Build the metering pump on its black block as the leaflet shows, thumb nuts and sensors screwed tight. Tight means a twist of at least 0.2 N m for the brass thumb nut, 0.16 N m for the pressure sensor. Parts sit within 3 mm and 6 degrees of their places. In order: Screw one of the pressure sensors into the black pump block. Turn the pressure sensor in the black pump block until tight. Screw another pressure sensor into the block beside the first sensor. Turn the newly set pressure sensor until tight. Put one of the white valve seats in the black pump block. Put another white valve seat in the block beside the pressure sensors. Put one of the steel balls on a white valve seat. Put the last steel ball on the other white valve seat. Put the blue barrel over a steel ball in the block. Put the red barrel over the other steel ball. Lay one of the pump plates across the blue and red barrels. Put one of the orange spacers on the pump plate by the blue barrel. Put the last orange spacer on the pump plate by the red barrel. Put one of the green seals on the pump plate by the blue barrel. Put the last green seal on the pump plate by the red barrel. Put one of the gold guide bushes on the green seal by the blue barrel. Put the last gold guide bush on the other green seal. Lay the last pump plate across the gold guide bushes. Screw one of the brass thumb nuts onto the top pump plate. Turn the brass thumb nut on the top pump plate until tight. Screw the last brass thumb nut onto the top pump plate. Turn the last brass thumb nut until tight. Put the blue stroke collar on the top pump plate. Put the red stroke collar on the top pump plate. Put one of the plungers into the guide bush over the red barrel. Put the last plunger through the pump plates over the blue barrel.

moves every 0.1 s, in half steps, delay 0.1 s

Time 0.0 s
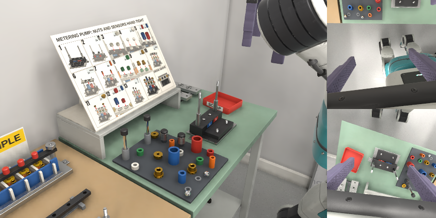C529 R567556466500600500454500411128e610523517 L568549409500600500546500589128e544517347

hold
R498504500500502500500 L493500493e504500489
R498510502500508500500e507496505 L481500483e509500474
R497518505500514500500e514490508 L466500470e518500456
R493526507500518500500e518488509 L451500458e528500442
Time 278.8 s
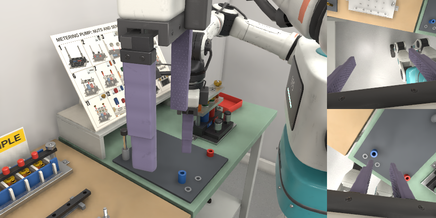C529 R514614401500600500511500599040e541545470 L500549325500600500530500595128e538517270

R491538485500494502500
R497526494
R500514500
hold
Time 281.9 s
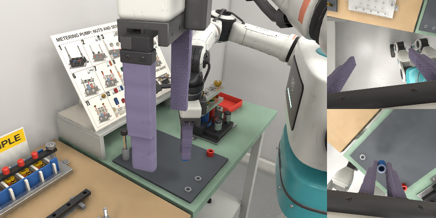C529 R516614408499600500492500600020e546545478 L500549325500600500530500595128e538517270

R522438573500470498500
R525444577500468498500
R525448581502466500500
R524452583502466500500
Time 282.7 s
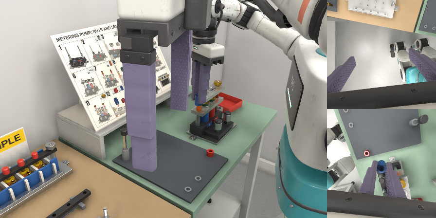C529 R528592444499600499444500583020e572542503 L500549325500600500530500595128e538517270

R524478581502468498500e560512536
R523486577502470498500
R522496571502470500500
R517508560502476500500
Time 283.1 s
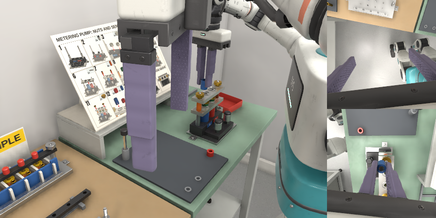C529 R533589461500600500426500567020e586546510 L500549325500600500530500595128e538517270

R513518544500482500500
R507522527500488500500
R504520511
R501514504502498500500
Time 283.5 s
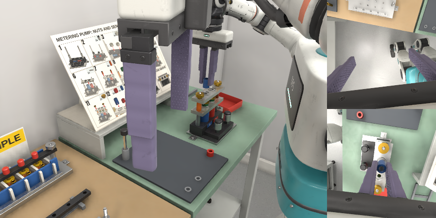C529 R535593468500600499420500560020e592550512 L500549325500600500530500595128e538517270

hold
hold
hold
R502504500
R502510500
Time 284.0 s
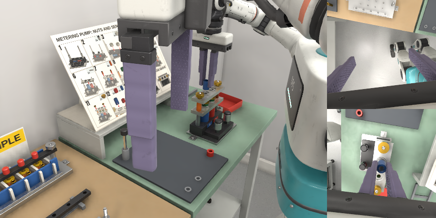C529 R536594468500600500419500559020e592550512 L500549325500600500530500595128e538517270

R500512500
R500512500
R500512500
R500512500
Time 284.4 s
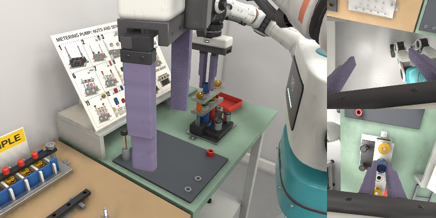C529 R536597468500600500419500559020e592551512 L500549325500600500530500595128e538517270

R500510500
R500506500
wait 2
R500502500500500500515
R500502500500500500513
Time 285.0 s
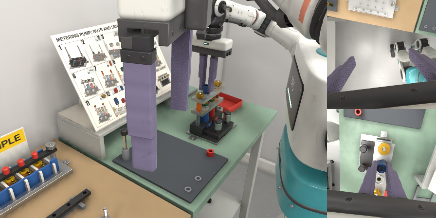C529 R536598468500600500419500559020e592552512 L500549325500600500530500595128e538517270

hold
hold
hold
hold
hold
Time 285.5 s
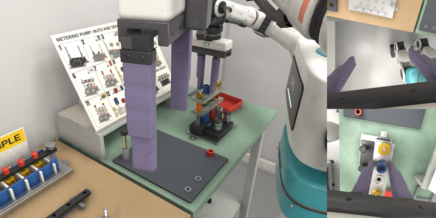C529 R536599468500600500419500559035e592552512 L500549325500600500530500595128e538517270

hold
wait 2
R500484500
R500468498
R499456486
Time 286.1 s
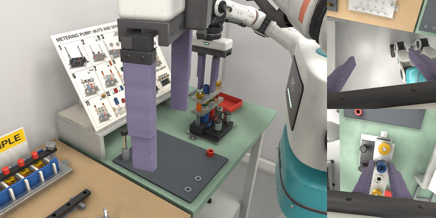C529 R536596468500600500419500559033e592551512 L500549325500600500530500595128e538517270

R500456469
R503480440e462474483
R504510412e449476477
R504528402
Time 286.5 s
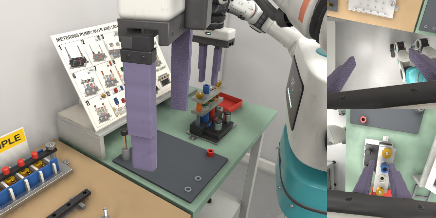C529 R536590458499600500419499559033e583545509 L500549325500600500530500595128e538517270

R504542406
R504556414
R504566422
R503574438
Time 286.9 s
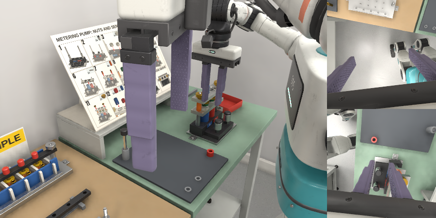C529 R536600437500600501419499559033e569546502 L500549325500600500530500595128e538517270

R502576455
R501570471e477526486
R501558484
R500542492
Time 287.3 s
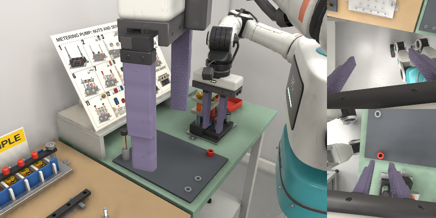C529 R536616428500600501419500559033e562552498 L500549325500600500530500595128e538517270

R500528498
R498514500
hold
hold
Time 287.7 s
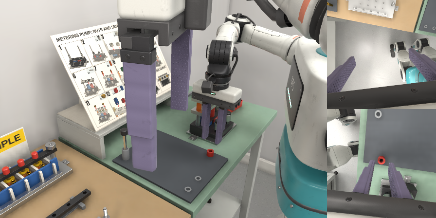C529 R536622428500600500419500559033e562554498 L500549325500600500530500595128e538517270

hold
R500510500
R500522500
R500530500
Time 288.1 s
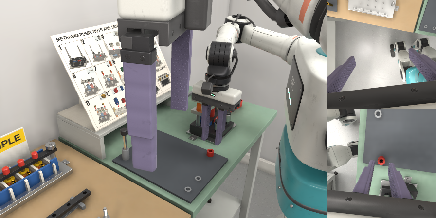C529 R536624428500600500419500559033e562556498 L500549325500600500530500595128e538517270

R500532500
R502530500
R500526500
R500522500
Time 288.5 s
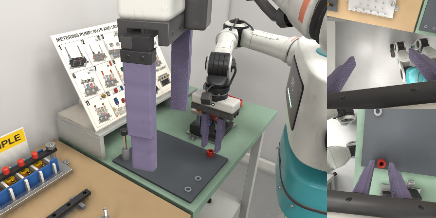C529 R536631428500600500419500559033e562559498 L500549325500600500530500595128e538517270

R500518500
R500512500
R500508500
hold
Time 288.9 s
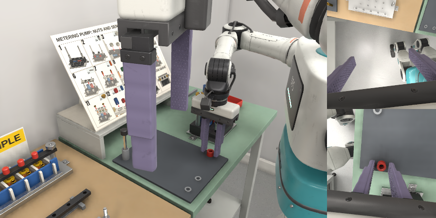C529 R536634428500600500419500559033e561561498 L500549325500600500530500595128e538517270

hold
R500500500500502500467
hold
hold
hold
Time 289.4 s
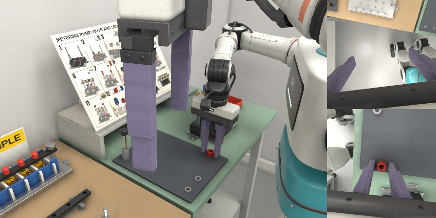C529 R536634428500600500420500560022e561561498 L500549325500600500530500595128e538517270

hold
hold
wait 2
R500484500
R500464502
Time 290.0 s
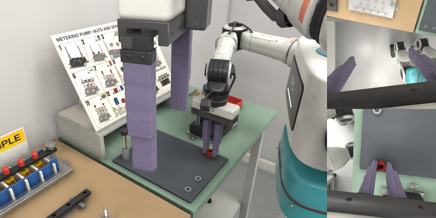C529 R536632428500600500420500560021e562560498 L500549325500600500530500595128e538517270

R501444506
R500430512e516456511
R503416526
R505406536
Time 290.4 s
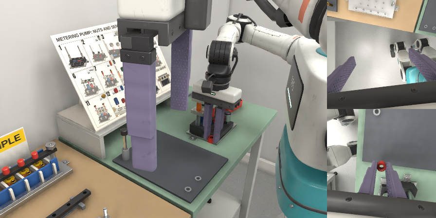C529 R537617431499600500420499560021e566552501 L500549325500600500530500595128e538517270

R505408550
R505416560
R506424572
R507434582
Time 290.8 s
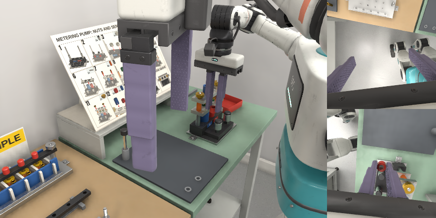C529 R538598444499600500420500560021e578546507 L500549325500600500530500595128e538517270

R509446590
R510458594
R508476594
R507496590e560514517
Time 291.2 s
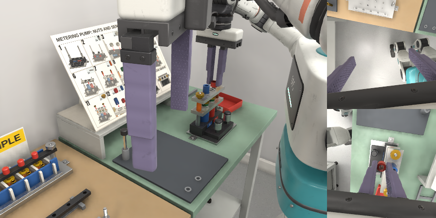C529 R541588464499600499420500560021e593548512 L500549325500600500530500595128e538517270

R508516572
R505530550
R503532528
R500526512
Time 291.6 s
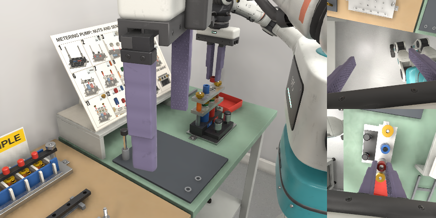C529 R542593476500600500420500560021e602552514 L500549325500600500530500595128e538517270

R498514502500500500500
hold
R500500500
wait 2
R500506500
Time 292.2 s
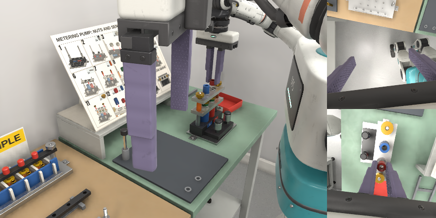C529 R542595476500600500420500560021e602553514 L500549325500600500530500595128e538517270

R500510500
R500512500
R500512500
R500512500
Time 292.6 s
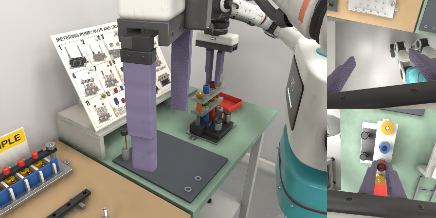C529 R542598476500600500420500560021e603553514 L500549325500600500530500595128e538517270

R500512500
R500510500
R500508500
hold
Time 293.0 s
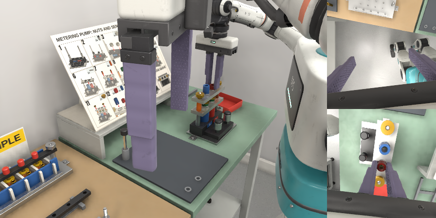C529 R542600476500600500420500560021e603554514 L500549325500600500530500595128e538517270

hold
R500502500500500500515
R500502500500500500512
hold
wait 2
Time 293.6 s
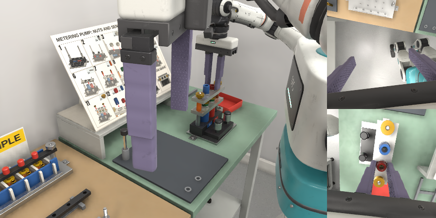C529 R542600476500600500420500560033e603554514 L500549325500600500530500595128e538517270

hold
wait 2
R500484500
R498468498
R484456489
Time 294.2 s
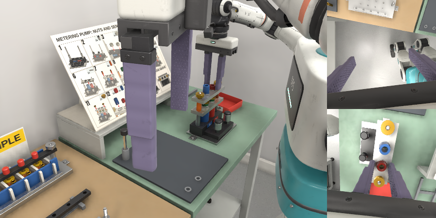C529 R542598476500600500420500560033e602553514 L500549325500600500530500595128e538517270

R465452478
R442464464e429464479
R424482453e421460472
R417498449e418466465
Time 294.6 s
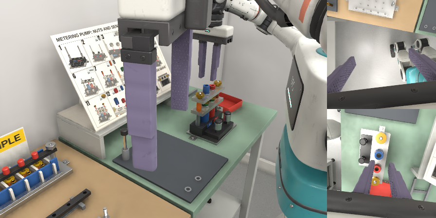C529 R532589471500600500420500560033e588546510 L500549325500600500530500595128e538517270

R415510449e422476462
R415520449e423488460
R415526449e422500456
R417532451
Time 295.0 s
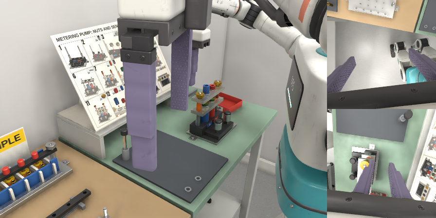C529 R516591461501600500420501560033e574543504 L500549325500600500530500595128e538517270

R420536452
R424538455
R431538458
R445536466
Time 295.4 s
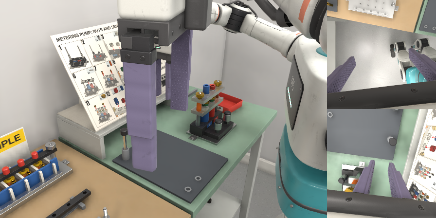C529 R496599449501600500420501560033e555545490 L500549325500600500530500595128e538517270

R457534476
R473528485
R484522491
R493512497
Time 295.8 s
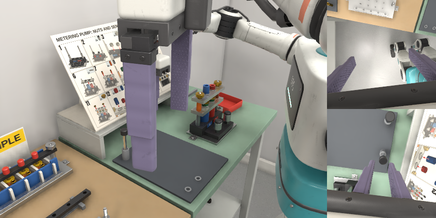C529 R487606445500600500420500560033e550548485 L500549325500600500530500595128e538517270

R498504500
hold
hold
R500512500
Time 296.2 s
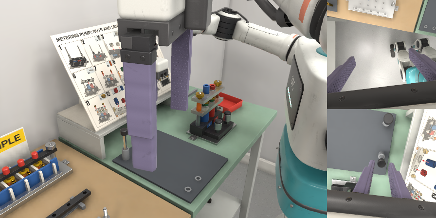C529 R487607444500600500420500560033e550548485 L500549325500600500530500595128e538517270

R498524500
R498526500
R500520500
R500514500
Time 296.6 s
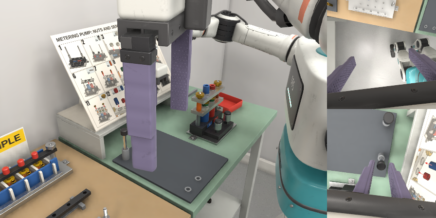C529 R487612444500600500420500560033e550551485 L500549325500600500530500595128e538517270

R500510500
hold
hold
R500500500500500500467
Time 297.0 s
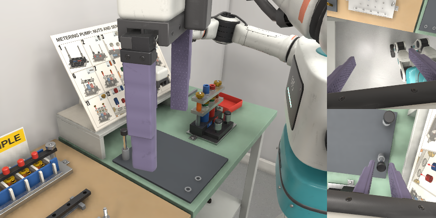C529 R487613444500600500420500560033e550551486 L500549325500600500530500595128e538517270

hold
hold
hold
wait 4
R500484500
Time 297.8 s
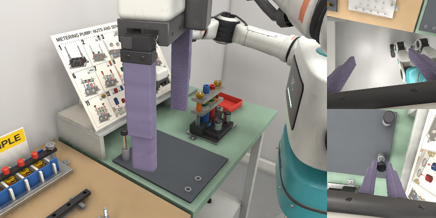C529 R487613444500600500420500560021e550551486 L500549325500600500530500595128e538517270

R500466500
R500446498
R505436505
R522436528
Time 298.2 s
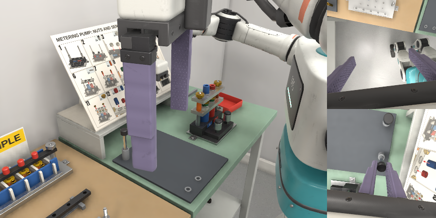C529 R487604444500600500420500560021e550546485 L500549325500600500530500595128e538517270

R541444555
R553450565
R559452564
R564454559e561472543
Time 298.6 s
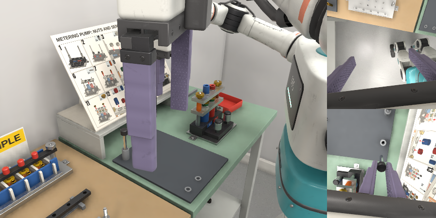C529 R496592456499600500420499560021e561543495 L500549325500600500530500595128e538517270

R568454556e569464540
R573454551e572466535
R576456547e573472531
R579456540e575478529
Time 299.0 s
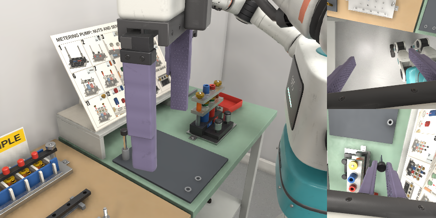C529 R510583466499600500420499560021e574537502 L500549325500600500530500595128e538517270

R582458535e574482525
R583464529e573484519
R577468522e568490516
R566476516e553498512
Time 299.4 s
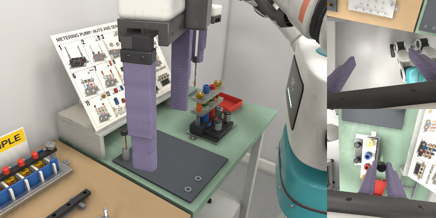C529 R530573475499600500420499560021e595533508 L500549325500600500530500595128e538517270

R555486510
R538498505
R523504504
R511504502
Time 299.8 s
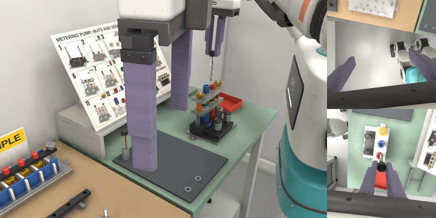C529 R541571476500600500420500560021e602535510 L500549325500600500530500595128e538517270

hold
hold
R500506500
R500512500
